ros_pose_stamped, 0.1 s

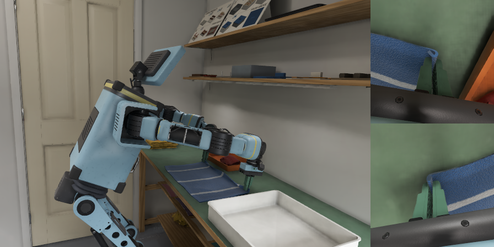R 579 -331 826, -19 -1 -98, -98 1 19, 4. L 582 119 827, -18 -1 -98, 98 0 -18, 4. Base. Camera -192 -1283 1341, 40 90 -17, 92 -40 4
right_pose: {position: {x: 0.5790, y: -0.3311, z: 0.8263}, orientation: {x: 0.702, y: -0.706, z: -0.066, w: 0.070}}
right_gripper: {position: 0.0041}
left_pose: {position: {x: 0.5815, y: 0.1191, z: 0.8272}, orientation: {x: -0.705, y: -0.703, z: 0.070, w: 0.059}}
left_gripper: {position: 0.0041}
base: {forward: 0.0000, left: 0.0000, turn_left: 0.000}

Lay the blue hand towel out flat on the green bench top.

right_pose: {position: {x: 0.5808, y: -0.3306, z: 0.8231}, orientation: {x: 0.702, y: -0.706, z: -0.063, w: 0.068}}
right_gripper: {position: 0.0014}
left_pose: {position: {x: 0.5837, y: 0.1198, z: 0.8245}, orientation: {x: -0.705, y: -0.704, z: 0.067, w: 0.057}}
left_gripper: {position: 0.0000}
base: {forward: 0.0000, left: 0.0001, turn_left: 0.000}
